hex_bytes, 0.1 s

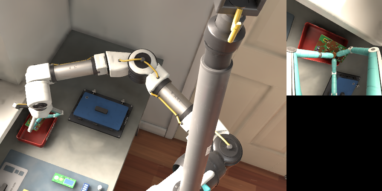R -275 1220 668, -13 96 24, 41 -17 90, 12, tips 0 -9 165, 13 7 168, -12 6 167. Camera 2037, 10 83 55, 99 -11 0

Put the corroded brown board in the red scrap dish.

8207BE7F07D380B67EFFF800800800800800800800800800
